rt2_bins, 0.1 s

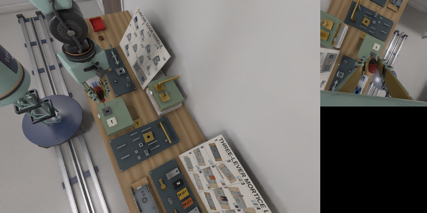R 464 -402 259, 0 -12 -99, -96 -27 3, 31. Base. Camera 471 -761 891, 30 29 -91, 87 -46 14

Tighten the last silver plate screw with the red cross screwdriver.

0 130 129 126 127 134 170 255 128 128 128
